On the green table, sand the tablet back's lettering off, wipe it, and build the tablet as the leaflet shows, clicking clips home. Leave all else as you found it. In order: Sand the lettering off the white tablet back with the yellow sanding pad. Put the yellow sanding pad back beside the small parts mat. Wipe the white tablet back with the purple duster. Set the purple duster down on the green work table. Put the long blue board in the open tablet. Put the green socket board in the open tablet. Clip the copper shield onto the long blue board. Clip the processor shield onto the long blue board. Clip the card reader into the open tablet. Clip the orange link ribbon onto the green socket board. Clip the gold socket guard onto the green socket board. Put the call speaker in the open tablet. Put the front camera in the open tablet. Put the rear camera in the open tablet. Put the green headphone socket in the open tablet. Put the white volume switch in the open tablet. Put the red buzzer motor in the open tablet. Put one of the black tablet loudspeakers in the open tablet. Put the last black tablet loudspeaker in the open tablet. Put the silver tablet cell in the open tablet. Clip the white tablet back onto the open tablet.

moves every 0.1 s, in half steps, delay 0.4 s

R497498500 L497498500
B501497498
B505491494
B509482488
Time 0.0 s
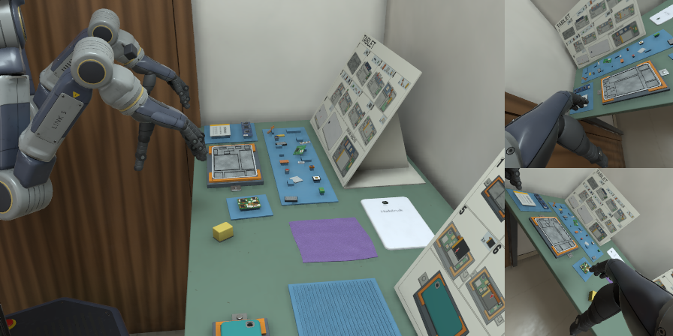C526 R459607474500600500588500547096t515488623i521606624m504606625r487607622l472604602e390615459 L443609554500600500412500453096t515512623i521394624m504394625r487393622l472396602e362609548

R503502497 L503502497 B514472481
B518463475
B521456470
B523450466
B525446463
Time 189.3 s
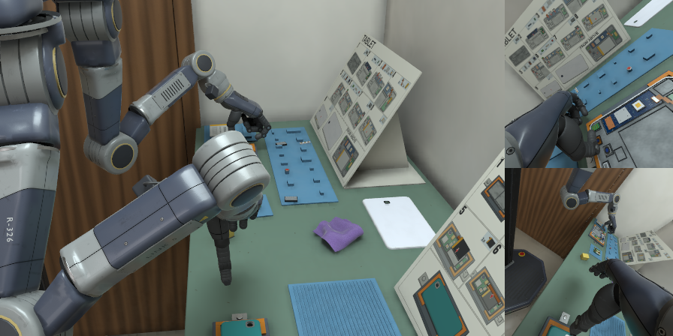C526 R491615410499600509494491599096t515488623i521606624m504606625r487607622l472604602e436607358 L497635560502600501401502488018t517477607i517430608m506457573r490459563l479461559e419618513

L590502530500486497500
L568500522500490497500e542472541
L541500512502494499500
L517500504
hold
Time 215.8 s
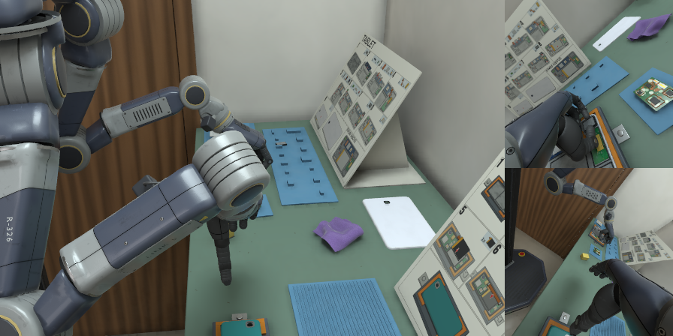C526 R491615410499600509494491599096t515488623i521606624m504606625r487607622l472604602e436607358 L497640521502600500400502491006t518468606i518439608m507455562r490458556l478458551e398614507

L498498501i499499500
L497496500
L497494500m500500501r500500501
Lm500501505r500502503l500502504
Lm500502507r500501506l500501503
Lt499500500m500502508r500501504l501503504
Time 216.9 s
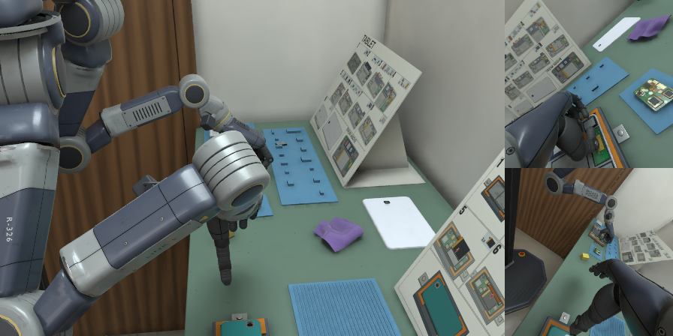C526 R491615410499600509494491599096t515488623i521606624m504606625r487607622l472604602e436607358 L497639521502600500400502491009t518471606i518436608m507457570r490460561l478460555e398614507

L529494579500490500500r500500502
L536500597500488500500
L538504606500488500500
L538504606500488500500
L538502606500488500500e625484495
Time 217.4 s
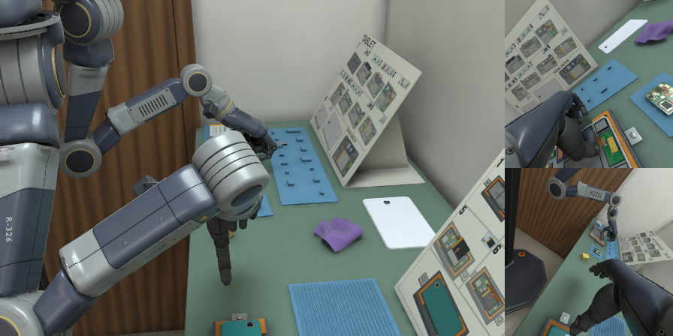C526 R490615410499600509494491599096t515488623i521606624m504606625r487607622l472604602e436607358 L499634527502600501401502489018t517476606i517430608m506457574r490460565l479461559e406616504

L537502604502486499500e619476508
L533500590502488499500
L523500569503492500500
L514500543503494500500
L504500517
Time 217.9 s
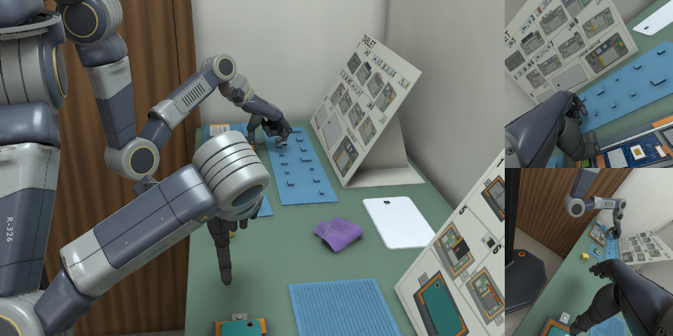C526 R491615410499600509494491599096t515488623i521606624m504606625r487607622l472604602e436606359 L510635555502600500402502478018t517476606i517430608m506456574r490460566l478461559e438617499

hold
hold
hold
hold
hold
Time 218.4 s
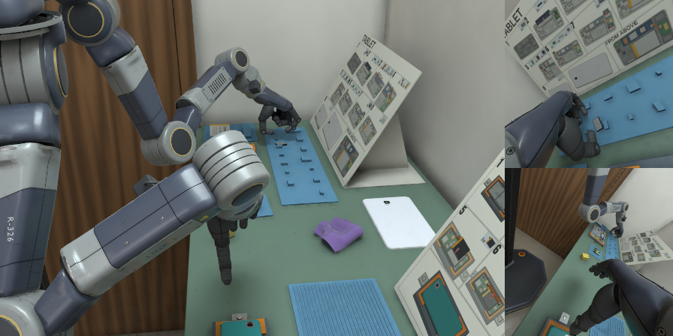C526 R491615410499600509494491599096t515488623i521606624m504606625r487607622l472604602e436607358 L516635570502600500404502471018t517476606i517430608m506456574r490460566l478461559e453612504

L500498500
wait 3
L502520496
L508538494500498500500
L506536495
L500526497
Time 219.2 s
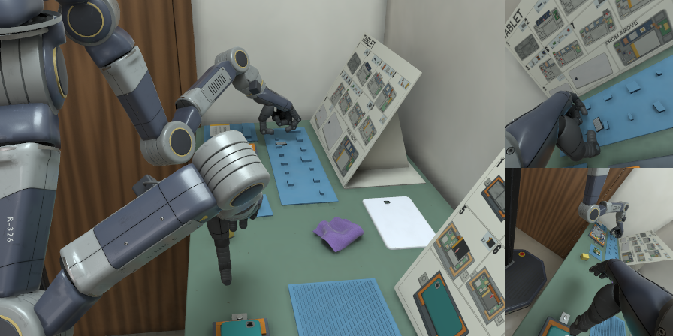C526 R491615410499600509494491599096t515488623i521606624m504606625r487607622l472604602e436607358 L516635570502600501404502471018t517476606i517430608m506456574r490460566l478461559e453612504

L497514500
hold
hold
hold
Lt500495500i500505500
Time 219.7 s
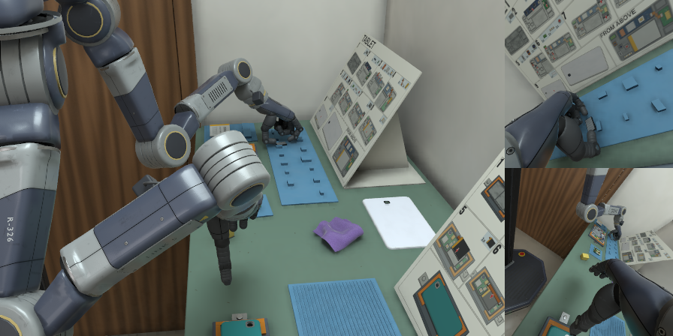C526 R491615410499600509494491599096t515488623i521606624m504606625r487607622l472604602e436607358 L517643569502600500405502470018t517476606i517430608m506456574r490460566l478461559e450613503

hold
Li501505500
Li501505500
Lt500501500i500502499
Lt500499499i500504498m500500497r500500498l501499498
Lt500497498r500500497
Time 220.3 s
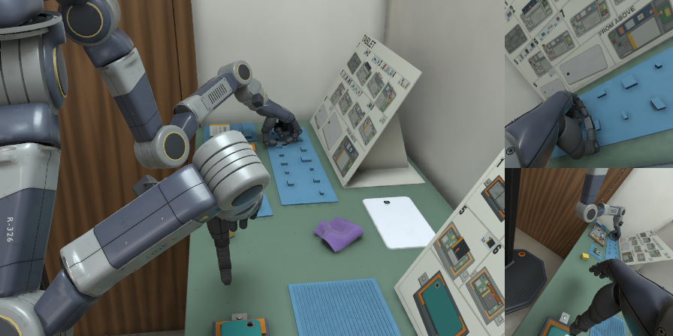C526 R491615410499600509494491599096t515488623i521606624m504606625r487607622l472604602e436607358 L517643569502600501405502470013t517473606i517433608m506456574r490460566l478461559e450613503

Lt501495498i501505498m500500497l501499497
Li501506498m500500497r500500497e493502504
L500498500m500500497r500500497l500500498e480506514
Lm500500497l500500498e472510523
Lm500500497r500500497l500500498e471510524
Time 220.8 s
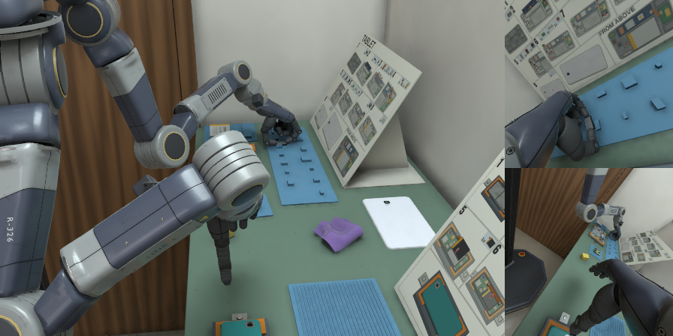C526 R491615410499600509494491599096t515488623i521606624m504606625r487607622l472604602e436607358 L517643569502600501405502470013t517473606i517434608m506456571r490460564l479460558e450613503

Le474508522
Lt499496498m500500497r500499497l500499498e475506520
Le475504520
Le477502519
Lm500499498r500499498l500499498e478502521
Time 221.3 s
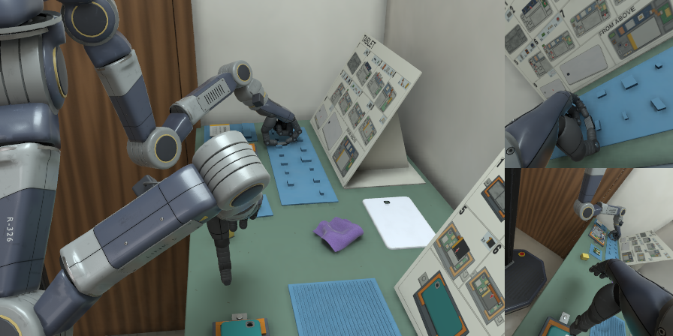C526 R491615410499600509494491599096t515488623i521606624m504606625r487607622l472604602e436607358 L517643569502600501405502470013t518473607i517434608m506456567r490460560l479460554e445615507

Le480504519
Le480502519
Lr500498499e480500519
Le480500519
Le481500521
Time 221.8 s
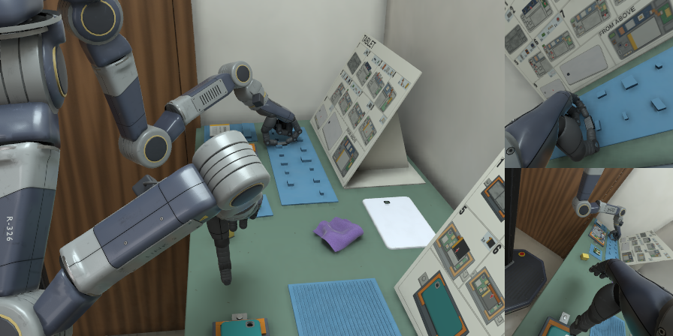C526 R491615410499600509494491599096t515488623i521606624m504606625r487607622l472604602e436606359 L517643569502600501405502470013t517473607i517434608m506456564r490458557l478459552e438616513

Le481498521
Le481498521
Le481498524
Le479496525
Le478494526
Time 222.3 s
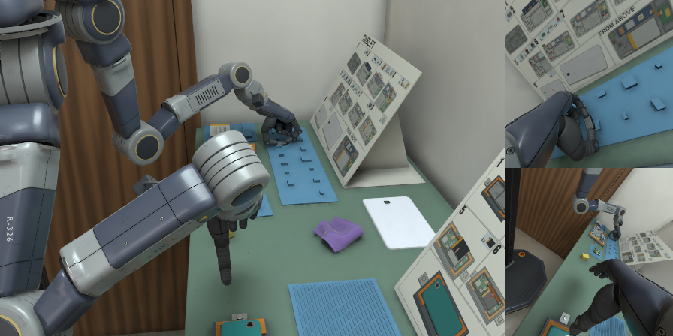C526 R491615410499600509494491599096t515488623i521606624m504606625r487607622l472604602e436607359 L517643569502600501405502470013t517473607i517434608m506455563r490457555l478458551e433616518

Le479492528
Le479492531
Le477490535
Le475486536
Le475484539
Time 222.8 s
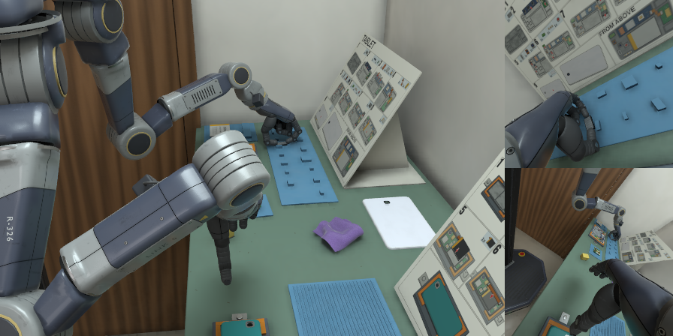C526 R491615410499600509494491599096t515488623i521606624m504606625r487607622l472604602e436606359 L517643569502600501405502470013t517473607i517434608m506455563r490457555l478458551e428615525

L499488498e482484535
L497472497e494488524
L496464495500496500500e499494511
L492464491500492500500
L479476471500478500500
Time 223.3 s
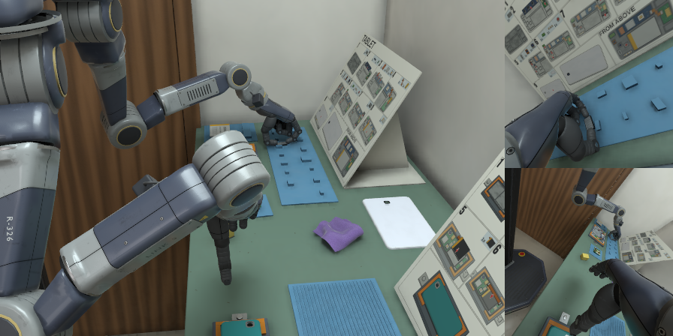C526 R491615410499600509494491599096t515488623i521606624m504606625r487607622l472604602e436607359 L517643569502600501405502470013t517473607i517434608m506455563r490457555l478458551e422612534

L458490446500460500500
L444496429500446500500
L437496420500438500500
L434496417500434500500
L434498417501432502500
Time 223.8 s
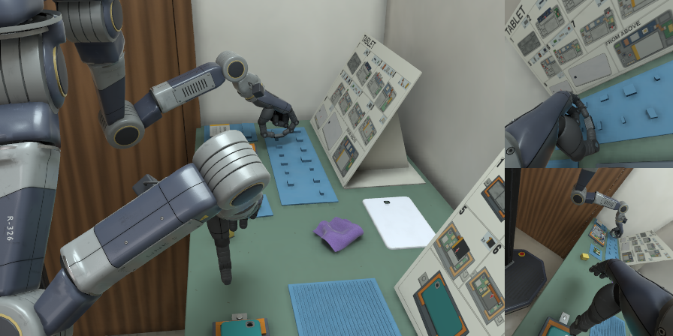C526 R491615410499600509494491599096t515488623i521606624m504606625r487607622l472604602e436607359 L514636565502600501409502459013t517473607i517434608m506455563r490457555l478458551e420612534

L434500417500434503500e488482357
L432500418500434503500e484468368
L432498418500434503500e483458382
L432498418501434502500
L441502429501442502500
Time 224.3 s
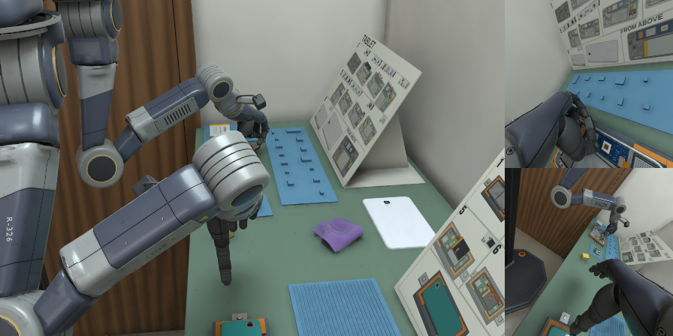C526 R491615410499600509494491599096t515488623i521606624m504606625r487607622l472604602e436606358 L498635543502600502448503415013t517473607i517434608m506455563r490457555l478458551e418618495

L454506445500456503500
L471514465498472501500
L486526486498488501500
L493526498
hold
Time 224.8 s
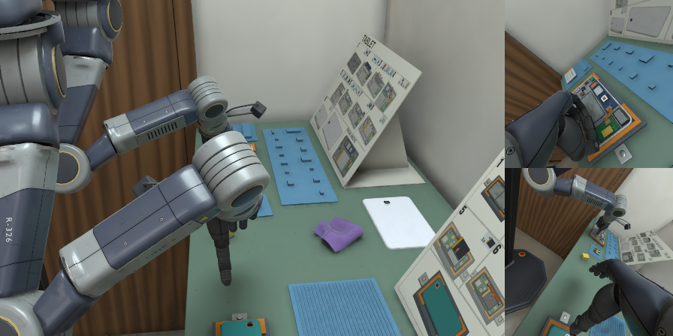C526 R491615410499600509494491599096t515488623i521606624m504606625r487607622l472604602e436606359 L481635523501600503503503400013t517473607i517434608m506455563r490457555l478458551e412607465

hold
hold
L497502500
L496504501500504500500
L496504501
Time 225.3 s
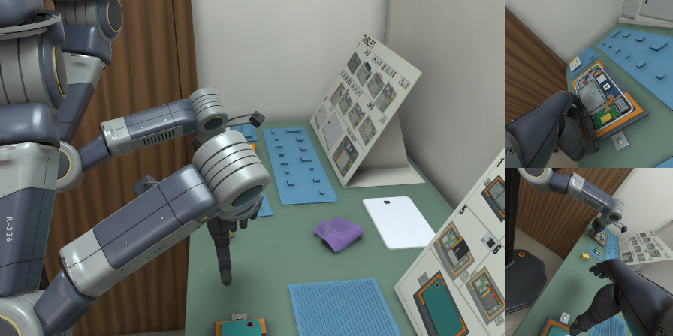C526 R491615410499600509494491599096t515488623i521606624m504606625r487607622l472604602e436606359 L478639519500600502511502401013t517473607i517434608m506455563r490457555l478458551e410604462

L498504501
L498504501
L500504503
L501502504
hold
hold
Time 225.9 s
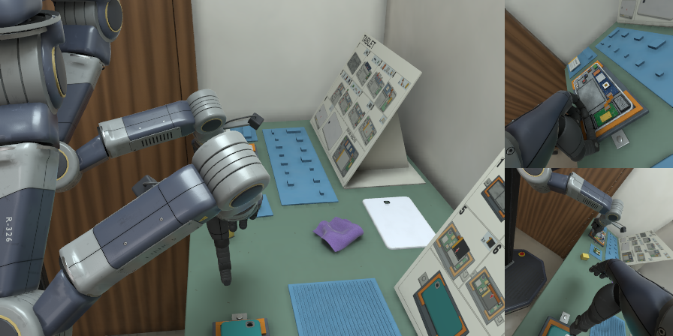C526 R491615410499600509494491599096t515488623i521606624m504606625r487607622l472604602e436606359 L478640519500600503509503400013t517473606i517434608m506455563r490457555l478458551e409604462

L497500500
hold
hold
hold
hold
hold
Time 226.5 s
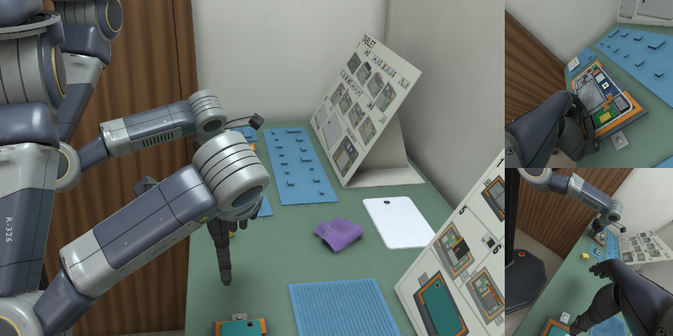C526 R491615410499600509494491599096t515488623i521606624m504606625r487607622l472604602e436606359 L478640520500600502509502400013t517473606i517434608m506455563r490457555l478458551e409604462

L497502503
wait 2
Lt500498499i501503499
Lt499500500i500501500
Lt500502500i500498500
Lt499503500i499497500
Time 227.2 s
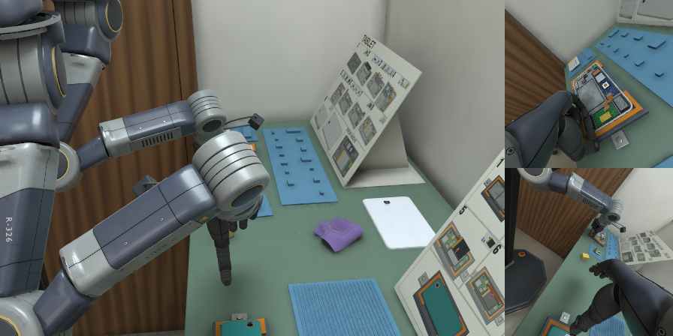C526 R491615410499600509494491599096t515488623i521606624m504606625r487607622l472604602e436606359 L478640520500600502509502400013t517473606i517434608m506455563r490457555l478458551e409604462

hold
hold
L498496501t500502501
L500488500
L500478500t501500500i500499499m500501503r500501502l500501501
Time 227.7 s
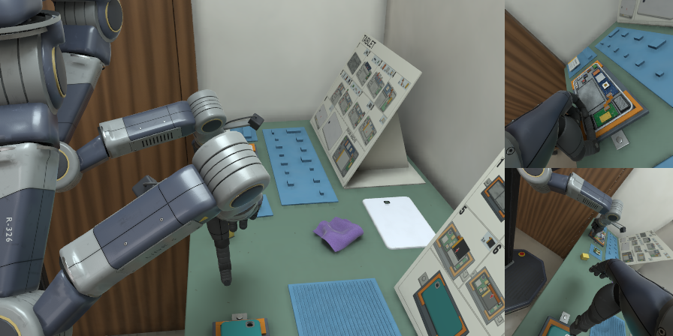C526 R491615410499600509494491599096t515488623i521606624m504606625r487607622l472604602e436606359 L478640520500600502509502400015t517474606i517433608m506455563r490457555l478458551e409604462

L500466500t500499500m500500506r500504504l501503503
L498468501m500500506r500501505l500501504
Lm500500506r500501503l501501503
Li500501500m500501505r500500506l500499504
Lm500501504l501501504
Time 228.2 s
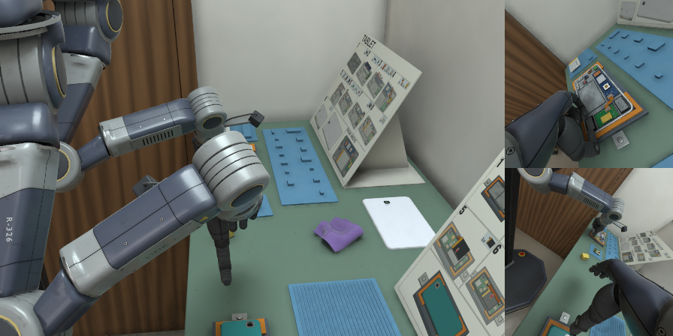C526 R491615410499600509494491599096t515488623i521606624m504606625r487607622l472604602e436606359 L478638519500600502509502400018t517476607i517431608m506456563r490457556l478458551e410605462

Lr500501504l500501504
Lt500501501i500499502m500500502l500500502
L498498501t501506508i500491511m500499512l500500501
Lt501518516i501478517m499485535
Lt500530515i504469513m499463546
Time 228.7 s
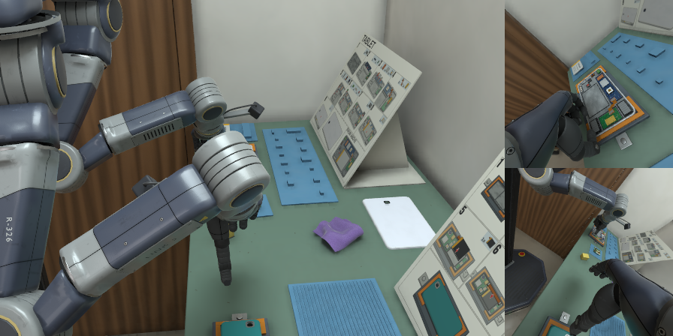C526 R491615410499600509494491599096t515488623i521606624m504606625r487607622l472604602e436606359 L478634519500600502509502400016t517475607i517431608m506457573r490460564l478460557e411605462

Lt500528508i506478506m501443537r500500501
Lt498519500i504490500m501454516
Lt498508499i503495499m501472502
hold
Lt499501500
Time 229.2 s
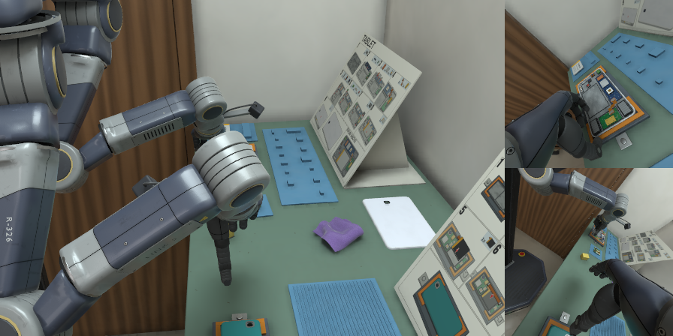C526 R491615410499600509494491599096t515488623i521606624m504606625r487607622l472604602e436606359 L478634519500600502509503400053t518493622i518407625m505443609r490460566l478461559e411605462

hold
Lt500499500i501502500m500502500
L497500518500512500500t500490501i501511501m500511500
L494498544500528500500t500488501i500511500m500512500
L492496572498544501500t500485501i500508499m500512500
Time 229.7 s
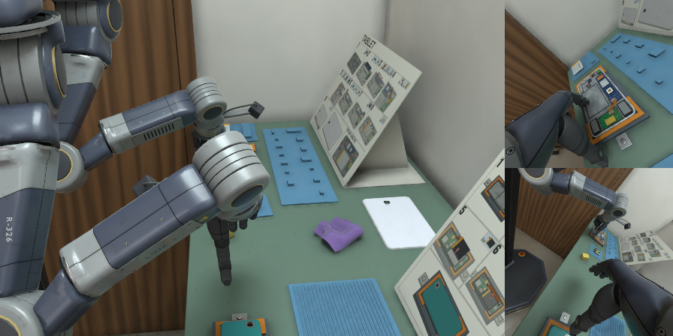C526 R491615410499600509494491599096t515488623i521606624m504606625r487607622l472604602e436606359 L478634519500600502509503400096t515512623i523395625m506394625r490460566l478461559e411605462

L491494593498560501500t500487500i500509499m500512500e493514526
L492492603499566498500t500487500i500512500m500512500
L490492604499566498500t500498500i500502500m500504500
L492492603502566499500t500494500i500502500m500502500r500499499l500500499
L492492603502566499500t500496500i500505500m500505500l501500500
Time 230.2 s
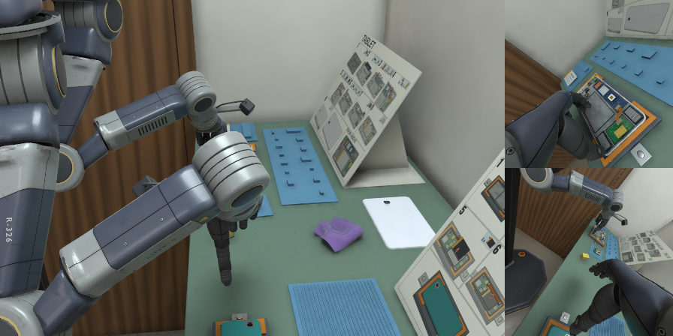C526 R491615410499600509494491599096t515488623i521606624m504606625r487607622l472604602e436606359 L478633530499600501484501401074t515497624i524408625m506408625r490460566l478461559e408607466

L489492603500566500500t500496500i500505500m500505500
L490492604499568498500t500501500i500501500m500501500r500500501l500500501
L491492606500570497500t500495500i500502500m500501500r499500500l500500499
L490490604500568497500t500499500l500500501
L492490590500560500500t500497500m500503500r500500499l500500499e509484633
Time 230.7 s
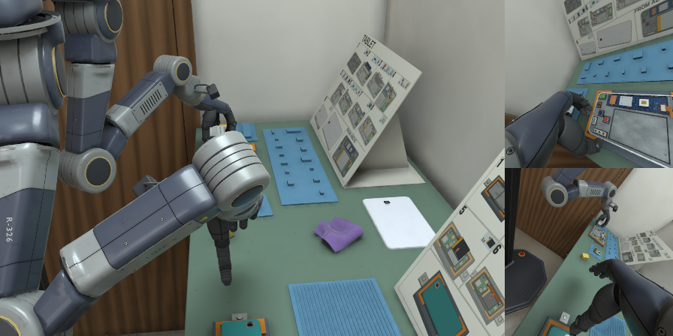C526 R491615410499600509494491599096t515488623i521606624m504606625r487607622l472604602e436607358 L476632558500600501429501429053t515487624i524419625m506419625r490459565l479461559e415615482

L492492569500546500500t500501500m500501500r500500501l500500501
L493496542502528499500
L498496517502512499500
hold
hold
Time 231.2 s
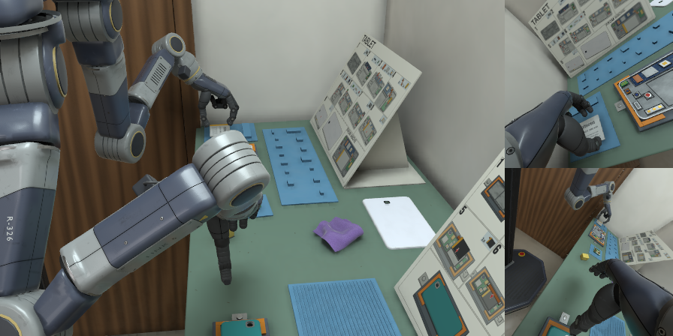C526 R491615410499600509494491599096t515488623i521606624m504606625r487607622l472604602e436607358 L473630585500600500402500482048t515484624i524421625m506421625r490460566l479461559e423617520

L499500498
hold
hold
L497498497
hold
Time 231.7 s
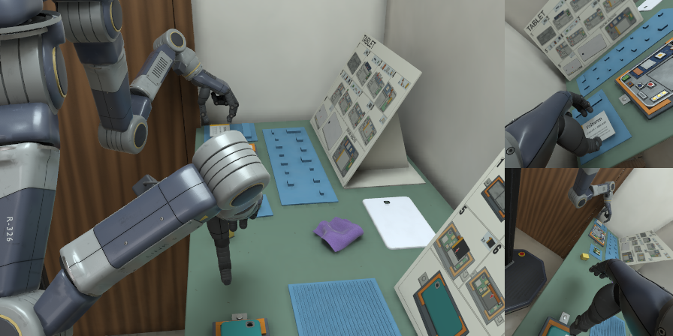C526 R491615410499600509494491599096t515488623i521606624m504606625r487607622l472604602e436607358 L473629589501600500400501491049t515485624i524421625m506421625r490460567l478461560e423614528

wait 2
L503520500
L507540499500498500500
L504540499
L500526500r500500499
L497512500
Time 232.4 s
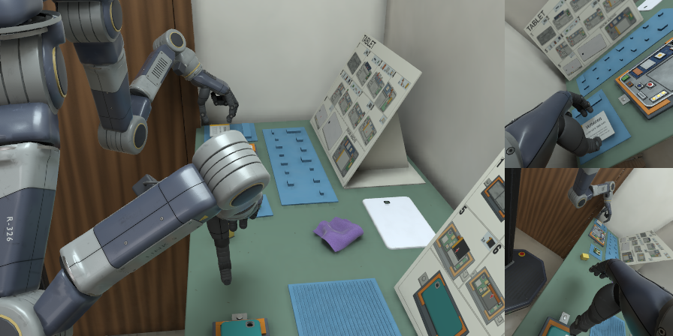C526 R491615410499600509494491599096t515488623i521606624m504606625r487607622l472604602e436607358 L473629589501600500400501491049t515485624i524421625m506421625r490460567l478461560e423615527

hold
hold
hold
Lt500495500i500505500m500505500
hold
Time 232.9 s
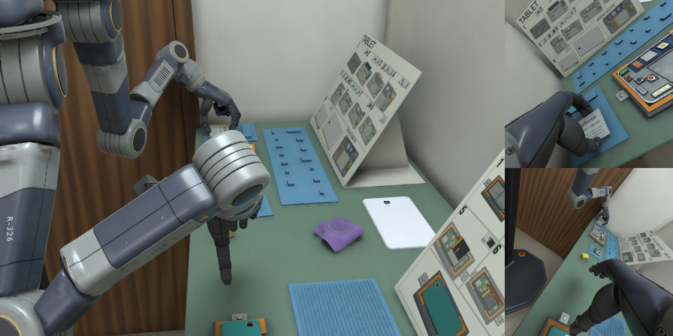C526 R491615410499600509494491599096t515488623i521606624m504606625r487607622l472604602e436607358 L474637589501600500401501490049t515485624i524421625m506421625r490460566l478461560e423615524

Li500505500
Lt500495500i500505500m500505500
Li500505500m500501500
Lt500495500i500501500
Lt500496499i500503499m500503499l500500499
Lt501490498i499506499m500506498r500500498l501500498
Lt501483496i499509498m500510497r500500497l501500497
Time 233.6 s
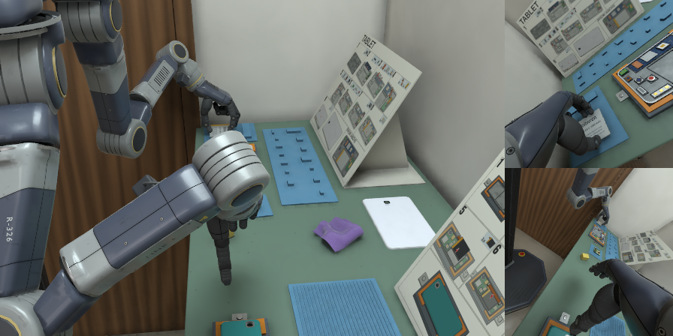C526 R491615410499600509494491599096t515488623i521606624m504606625r487607622l472604602e436607358 L474637589501600500401501490041t515482625i524426626m506424626r490460566l478461560e423615524

Lt501482496i499510498r500500497
Lr500500497l501500497
Lr500500497
L499494498l501499498
L497478500r500500497l500500498
L499468496
L499470483r500499497l500500498
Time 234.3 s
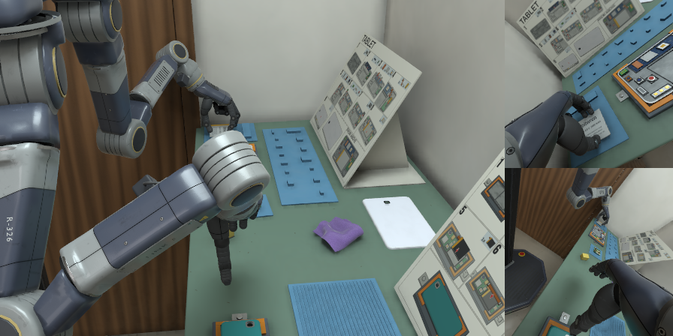C526 R491615410499600509494491599096t515488623i521606624m504606625r487607622l472604602e436607358 L474637589501600500401501490041t515481624i524427625m506424625r490460562l479461556e423616524

L502478459
L508488428
L513494406r500499499l500499499
L516496394
L515498389
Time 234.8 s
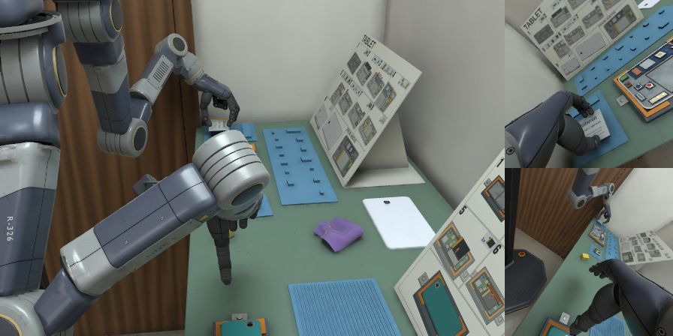C526 R491615410499600509494491599096t515488623i521606624m504606625r487607622l472604602e436607358 L474631586501600500401501490041t514481624i524427625m506424625r490459558l479460553e423615525

L513498390499502498500r499499499l500499499
L513498393
L514498392
L512500405
L508502426498502501500e479482437
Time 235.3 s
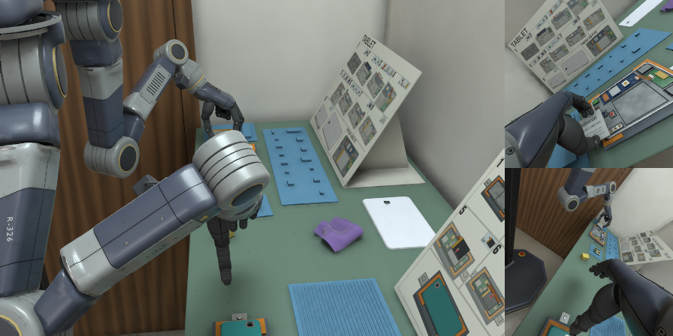C526 R491615410499600509494491599096t515488623i521606624m504606625r487607622l472604602e436607358 L478630559501600501401501490041t514481624i524427625m506424625r490458557l478459552e421618505

L506510454e487486453
L502522480e492490468
L499522496
hold
L498502501
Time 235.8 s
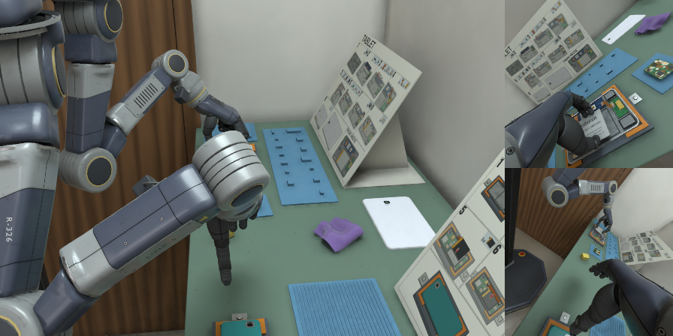C526 R491615410499600509494491599096t515488623i521606624m504606625r487607622l472604602e436606358 L482630534501600500400501491041t514481624i524427625m506424625r490458556l478459551e415615483

hold
hold
L502500499502496499500
L504502499502492499500
L502502499
L498504501
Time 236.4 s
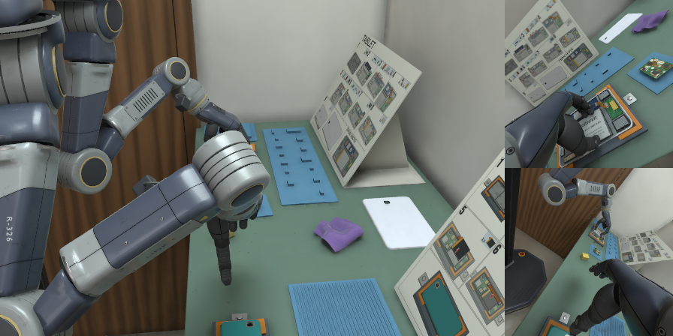C526 R491615410499600509494491599096t515488623i521606624m504606625r487607622l472604602e436606359 L482634533501600500400501491041t514481624i524427625m506424625r490458556l478459551e414613478

L498506501
L498506501
hold
L494502502
hold
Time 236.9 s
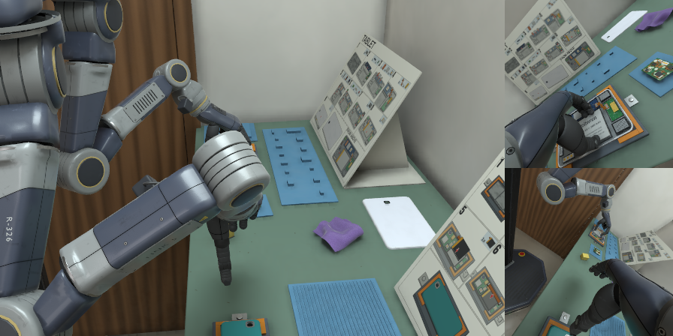C526 R491615410499600509494491599096t515488623i521606624m504606625r487607622l472604602e436606359 L483635533501600500401501488041t514481624i524427625m506424625r490458556l478459551e413613477

L495502504
L498500501
hold
hold
hold
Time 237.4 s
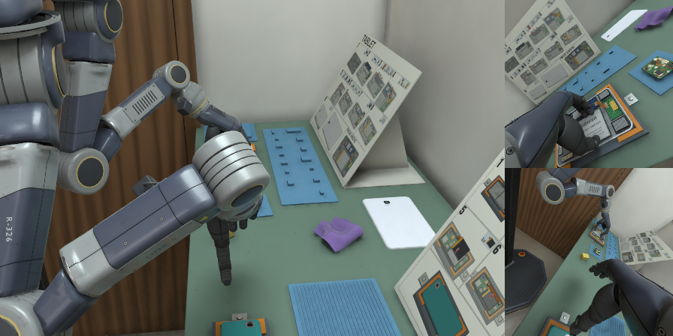C526 R491615410499600509494491599096t515488623i521606624m504606625r487607622l472604602e436606359 L483635533501600500401501488041t514481624i524427625m506424625r490458556l478459551e413613476

Lt502484497i499508499m500508498
Lt502492499i499502500m500503499r501502502l500501501
Lt501502500i500495500m500498500r500502507l501502506
Lt501505500i500493500m500496500r500502509l501502505
Lt501507500i500492500m500496500
Lt500506500i500496500r500499503l500500502
Li500499500r500499501
Lr500500501l500500502
L497498500
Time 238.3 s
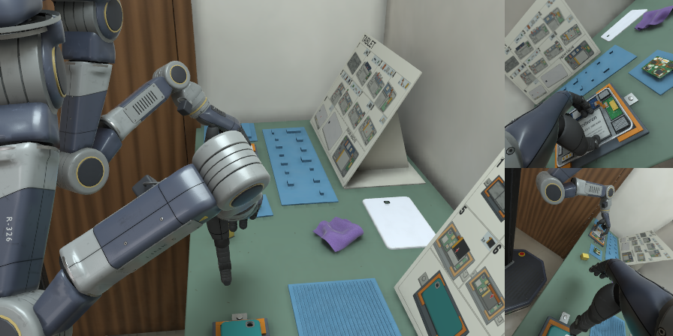C526 R491615410499600509494491599096t515488623i521606624m504606625r487607622l472604602e436606359 L483635533501600500401501488045t515482624i524423626m506422625r490460562l479461556e413613476

L497496500l501500502
L497496500t500501500
Lt500499500
hold
hold
L497476500t500508500i500492500m500491500
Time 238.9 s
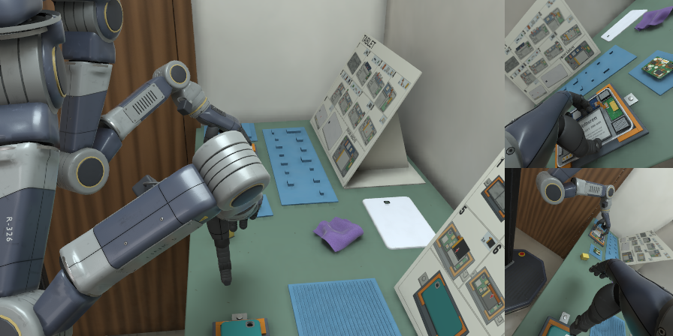C526 R491615410499600509494491599096t515488623i521606624m504606625r487607622l472604602e436606359 L483635533501600500401501488053t515488624i524419626m507420625r490460566l478461559e413613476

L500454500t500517500i500483500m500483500
L509450492t500519500i500484500m500481500
L523460484497500500500i500488500
L552480465496500501500
L576498448496502501500
L590506439496502498500
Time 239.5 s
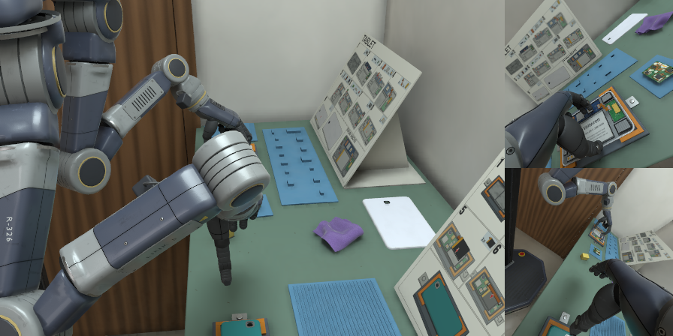C526 R491615410499600509494491599096t515488623i521606624m504606625r487607622l472604602e436606359 L483630533501600501401501488069t515495625i524411626m507411626r490460566l479461560e414614479

L591508438495500497500
L591508438493500498500
L593508436494502499500
L593508436496502498500
L591508435495502497500e580482581
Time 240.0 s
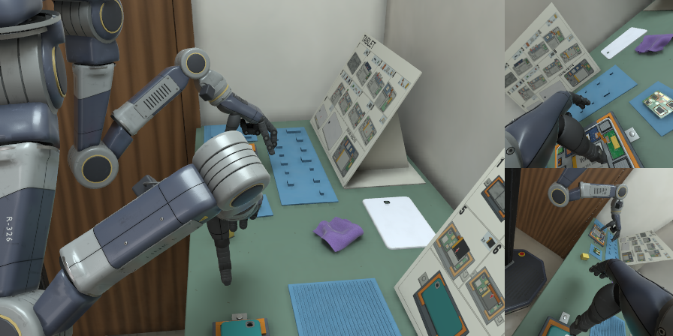C526 R491615410499600509494491599096t515488623i521606624m504606625r487607622l472604602e436606359 L499626522501600498401500489094t515507624i524399626m507399626r490460566l479461560e415617495

L591508435493500498500e589474567
L593506436493500498500
L593506436495502497500
L593506436495502497500
L593506436493500498500
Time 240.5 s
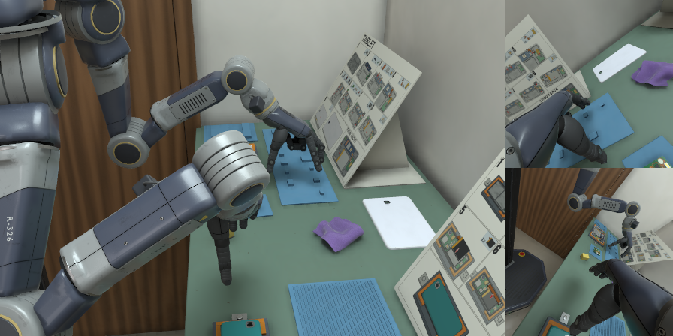C526 R491615410499600509494491599096t515488623i521606624m504606625r487607622l472604602e436607359 L524628504501600493401500490094t515508624i524399626m507399626r490460566l479461560e432616520

L593506436493500498500
L591508438495502497500
L586506441495502497500
L568504454495500497500
L546502467495500497500e539468478
